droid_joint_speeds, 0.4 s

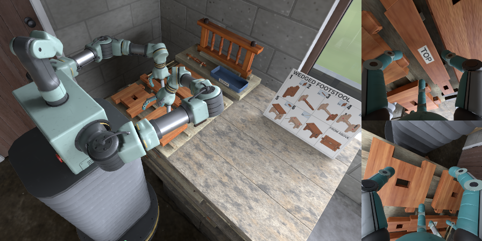R joints 98 20 -112 97 -77 77 140, 403 -13 943, -40 24 -88, 18 97 18, 122, tips 0 -69 147, 60 34 147, -60 34 147. L joints 80 26 -86 78 -132 106 18, 575 148 895, -1 0 -100, 100 -2 -1, 90, tips 0 54 147, 46 -27 146, -46 -26 147. Torso joints 386. Base. Camera -56 -604 1790, 46 43 -78, 70 -71 2

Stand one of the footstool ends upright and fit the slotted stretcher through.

[0.10, -0.42, -0.19, 0.01, -0.45, -0.16, 0.43, 0.14, 0.000, 0.000, 0.000, 0.000, 0.000, 0.000, 0.000, 0.000, 0.000, 0.00, -0.01, 0.00, -0.01, 0.00, 0.00, 0.00, 0.36, 0.000, 0.000, 0.000, 0.000, 0.000, 0.000, 0.000, 0.000, 0.000, 0.000, 0.000, 0.000, 0.000]
